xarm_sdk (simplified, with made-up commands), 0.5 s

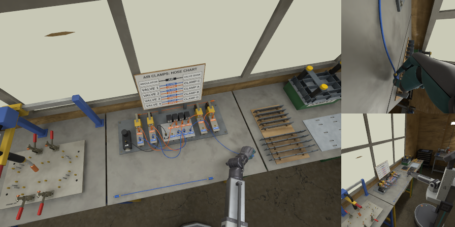R 672 -454 28, -28 -68 -68, 92 -40 1, 0, tips 13 39 122, 16 63 122, 6 36 80, -8 28 65, -17 31 57. Base. Camera 493 103 1165, 47 -7 -88, -19 -98 -2
arm.set_servo_cartesian([671.9, -453.7, 28.0, 178.8, 47.4, 65.8])
arm.set_gripper_position(0)
arm.move_thumb(12.6, 39.4, 122.3)
arm.move_index(16.3, 62.8, 122.4)
arm.move_middle(6.3, 35.5, 80.2)
arm.move_ring(-7.9, 28.1, 64.8)
arm.move_little(-17.0, 30.9, 56.7)
base.move(0.0, 0.0, 0.0)

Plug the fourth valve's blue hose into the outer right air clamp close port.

arm.set_servo_cartesian([686.7, -437.0, 112.1, 175.9, 29.5, 59.9])
arm.move_thumb(15.2, 53.0, 117.6)
arm.move_index(17.1, 51.6, 120.3)
arm.move_middle(6.4, 33.8, 72.9)
arm.move_ring(-7.9, 29.1, 62.8)
arm.move_little(-16.3, 31.1, 58.0)
base.move(0.1, 0.0, 0.0)
